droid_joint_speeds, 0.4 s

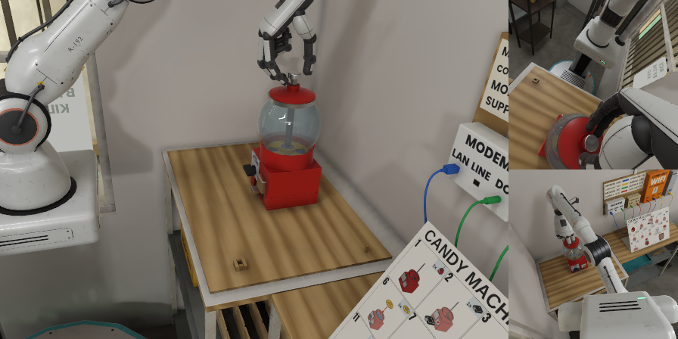R joints -9 38 49 -49 141 144, 670 86 362, 33 -4 -94, -93 15 -33, 40, tips 21 36 176, 34 97 178, 9 97 178, -14 58 92, -31 57 82. Torso joints 589. Base. Camera 248 -882 701, 28 81 -51, 95 -30 5

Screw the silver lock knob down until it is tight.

[-0.11, -0.17, 0.27, -0.35, -0.28, -1.65, 0.71, 0.000, 0.000, 0.000, 0.000, 0.000, 0.000, 0.000, 0.000, 0.000, 0.000, -0.003, 0.001, 0.001, -0.003, 0.006, 0.000, 0.000, 0.000, 0.000]
